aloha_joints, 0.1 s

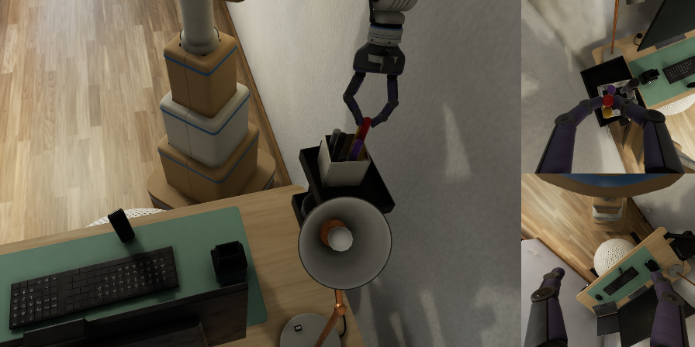R joints 160 -18 -116 71 -65 78 91, 284 18 719, 0 0 -100, 0 100 0, 126, tips 0 -74 146, 0 74 147. L joints 129 20 99 113 64 -2 -111, 292 632 506, 42 20 -88, 43 -91 0, 10, tips 0 13 145, 0 -13 146. Torso joints 737. Camera 882 698 1106, -50 -25 -83, -50 86 4
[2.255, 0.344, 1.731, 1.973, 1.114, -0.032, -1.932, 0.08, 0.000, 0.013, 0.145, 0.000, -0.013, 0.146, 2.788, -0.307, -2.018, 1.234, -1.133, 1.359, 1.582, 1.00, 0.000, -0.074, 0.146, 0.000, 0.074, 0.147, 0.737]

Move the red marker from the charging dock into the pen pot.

[2.217, 0.379, 1.767, 1.963, 1.103, -0.079, -1.944, 0.00, 0.000, 0.002, 0.140, 0.000, 0.004, 0.138, 2.788, -0.306, -2.019, 1.235, -1.133, 1.360, 1.581, 1.00, 0.000, -0.074, 0.146, 0.000, 0.074, 0.147, 0.737]
